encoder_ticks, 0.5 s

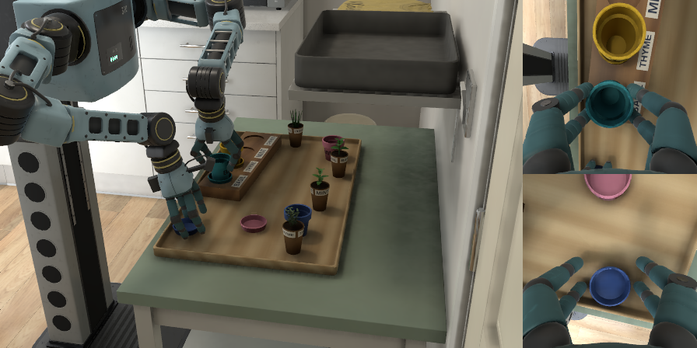R joints 72 81 -105 135 -130 58 -40, 363 -260 32, 28 7 -96, 26 -97 0, 64, tips 19 -40 131, 19 40 131, -19 40 131, -19 -40 131. L joints 89 -10 -106 79 -88 91 90, 370 -69 84, -1 28 -96, 100 3 0, 40, tips 18 28 131, 19 -28 131, -19 -29 131, -19 29 131. Torso joints 680. Base. Camera 767 -1352 712, -20 87 -45, 98 21 -2
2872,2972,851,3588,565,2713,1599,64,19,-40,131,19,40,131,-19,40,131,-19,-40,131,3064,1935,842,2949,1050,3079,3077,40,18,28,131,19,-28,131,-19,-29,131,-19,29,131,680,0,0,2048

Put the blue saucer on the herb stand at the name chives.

2870,2971,850,3587,562,2711,1600,43,18,-29,131,19,27,130,-19,27,130,-19,-27,131,3062,1935,840,2950,1048,3077,3078,57,18,39,131,19,-41,131,-19,-41,131,-19,40,131,680,0,0,2048
